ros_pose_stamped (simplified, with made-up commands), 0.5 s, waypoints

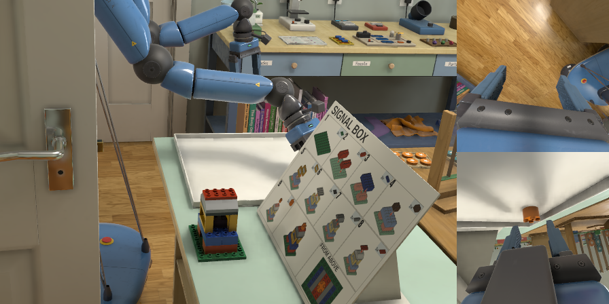R 723 -282 51, 58 -46 -67, 62 78 0, 50. L 521 342 81, 14 0 -99, -68 -73 -10, 94. Base. Camera 470 -1627 673, 0 91 -41, 100 3 7
right_pose: {position: {x: 0.7226, y: -0.2820, z: 0.0507}, orientation: {x: 0.302, y: 0.864, z: -0.133, w: 0.381}}
right_gripper: {position: 0.0500}
left_pose: {position: {x: 0.5213, y: 0.3420, z: 0.0805}, orientation: {x: -0.926, y: 0.370, z: -0.066, w: 0.028}}
left_gripper: {position: 0.0940}
base: {forward: 0.0000, left: 0.0000, turn_left: 0.000}

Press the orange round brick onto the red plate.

right_pose: {position: {x: 0.7298, y: -0.2877, z: 0.0295}, orientation: {x: 0.301, y: 0.864, z: -0.133, w: 0.382}}
right_gripper: {position: 0.0100}
left_pose: {position: {x: 0.5214, y: 0.3418, z: 0.0805}, orientation: {x: -0.926, y: 0.370, z: -0.066, w: 0.028}}
